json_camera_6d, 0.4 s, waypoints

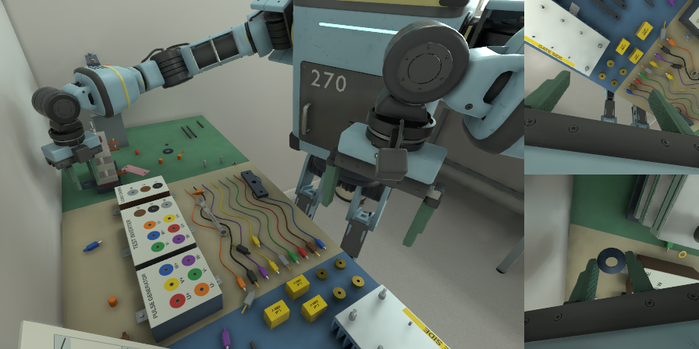R -467 18 719, -5 83 56, 52 -46 72, 38. L 149 58 388, -4 82 56, -78 -38 50, 110. Base. Camera 529, 4 -82 -56
{"right": {"position": [-0.467, 0.018, 0.719], "rotation": [-0.855, -0.325, 0.404, 0.516, -0.462, 0.722], "gripper": 0.038}, "left": {"position": [0.149, 0.058, 0.388], "rotation": [-0.623, 0.420, -0.660, -0.781, -0.379, 0.496], "gripper": 0.110}, "base": [0.000, 0.000, 0.000]}

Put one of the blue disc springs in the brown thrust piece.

{"right": {"position": [-0.468, -0.062, 0.679], "rotation": [-0.748, -0.401, 0.529, 0.662, -0.399, 0.634], "gripper": 0.028}, "left": {"position": [0.149, 0.059, 0.388], "rotation": [-0.623, 0.420, -0.660, -0.781, -0.379, 0.496], "gripper": 0.110}, "base": [0.000, 0.000, 0.000]}
